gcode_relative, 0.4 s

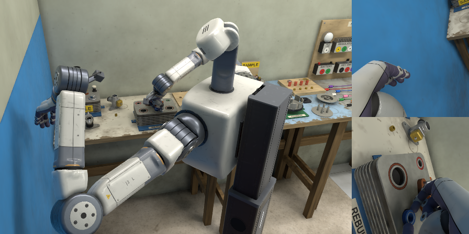R 488 -235 79, -12 -36 -92, 98 -17 -6, 9, tips 17 30 106, 18 63 107, 7 44 65, -10 42 57, -22 41 52. L 365 389 340, 0 0 -100, -100 4 0, 96, tips 15 12 123, 21 -106 124, 4 -106 125, -13 -107 122, -28 -104 102. Base. Camera -361 863 879, 48 -71 -52, -82 -58 3

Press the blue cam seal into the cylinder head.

T1 G91 G1 X1.4 Y1.4 Z2.8 A0.0 B0.0 C0.0 S0.0
